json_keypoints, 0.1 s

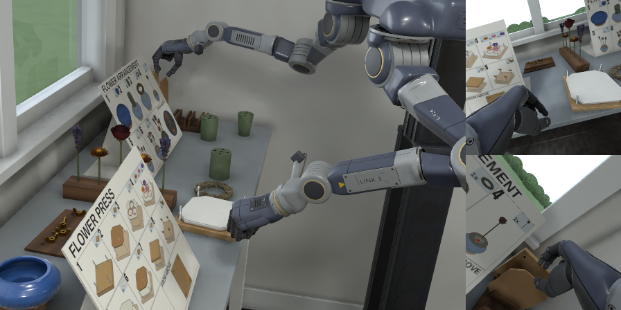R 560 -649 196, 28 -27 -92, 93 -16 32, 22, tips 15 28 124, 24 65 125, 6 65 125, -10 40 66, -21 39 60. L 360 233 73, 4 -40 -92, -100 6 -7, 0, tips 14 -38 125, 16 -55 126, 6 -43 74, -10 -40 66, -22 -39 60. Base. Camera 534 1426 730, -10 -92 -37, -99 8 9
{"right": {"points": [527.2, -617.2, 307.2, 540.6, -645.9, 189.5, 580.1, -652.6, 203.3], "thumb": [15.3, 28.1, 124.0], "index": [23.7, 65.5, 125.1], "middle": [6.5, 65.4, 125.1], "ring": [-9.9, 40.0, 65.9], "little": [-21.0, 38.8, 59.8]}, "left": {"points": [355.1, 281.2, 182.4, 349.9, 233.7, 71.8, 369.8, 232.4, 73.2], "thumb": [14.5, -38.0, 124.8], "index": [16.1, -55.3, 125.7], "middle": [6.1, -43.2, 74.0], "ring": [-10.0, -40.1, 65.9], "little": [-21.7, -39.2, 59.7]}, "base": [0.0, 0.0, 0.000]}

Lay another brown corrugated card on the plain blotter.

{"right": {"points": [528.8, -621.8, 292.9, 544.6, -656.8, 177.3, 583.8, -661.9, 191.9], "thumb": [15.3, 27.9, 124.0], "middle": [6.5, 65.0, 125.3], "ring": [-9.9, 40.0, 65.7], "little": [-20.7, 38.8, 59.9]}, "left": {"points": [355.0, 281.4, 182.3, 349.7, 233.8, 71.9, 369.6, 232.6, 73.2], "thumb": [14.6, -37.7, 124.7], "index": [15.4, -55.4, 125.7], "little": [-21.4, -39.2, 59.8]}, "base": [-0.1, -0.1, 0.000]}
